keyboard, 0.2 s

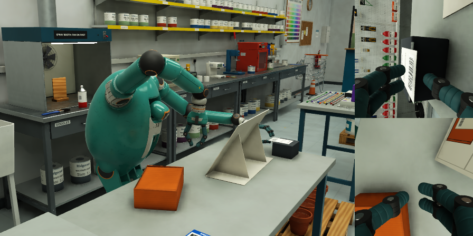R 83 470 1525, -7 100 1, 99 8 -13, 12, tips 0 -15 145, 12 14 147, -12 14 146. L 522 559 1927, 69 28 -67, -23 96 16, 24, tips 0 21 146, 12 -19 146, -12 -20 146. Base. Camera 1438, 0 23 97, 100 -1 0

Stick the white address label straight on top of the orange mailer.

L> d10 f1 s7
